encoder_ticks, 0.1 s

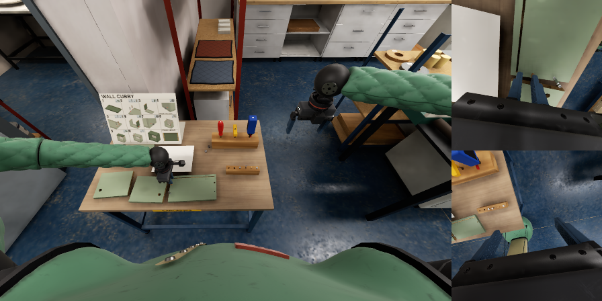R joints 87 67 -97 130 82 -83 63, 577 -302 362, 0 0 -100, 0 -100 0, 110. L joints 65 57 -111 117 56 -62 -20, 522 281 47, -1 0 -100, -100 2 1, 18. Torso joints 890. Base. Head 0 54. Camera 130 -2 859, 58 0 -82, 0 -100 0
3035,2810,940,3523,2981,1108,2768,110,2791,2701,785,3384,2681,1346,1824,18,890,0,0,2048,2048,2668

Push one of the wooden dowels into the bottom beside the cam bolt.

3036,2810,941,3524,2983,1106,2768,110,2783,2700,784,3381,2661,1356,1833,18,888,0,0,2048,2048,2667
